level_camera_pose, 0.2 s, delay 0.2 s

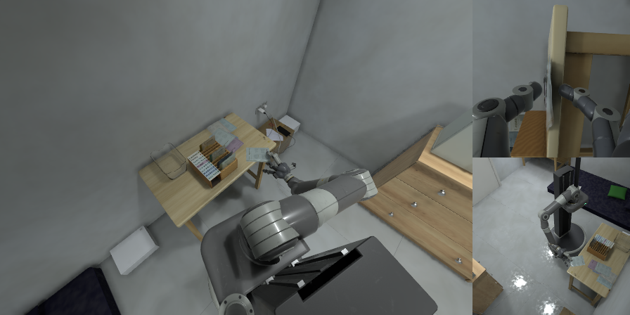R 211 932 658, -54 4 84, 2 100 -3, 24, tips 0 -26 176, 30 124 158, 0 21 178, -30 125 156. Base. Head -28 55. Camera 932, 0 82 57, 100 0 0
R553733415446504584502600497024t500500500i500500500m500500500r500500500 B500500500 E500500

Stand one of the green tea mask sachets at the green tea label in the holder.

R553733415446504584502600497013t500506500i500501499m500494500
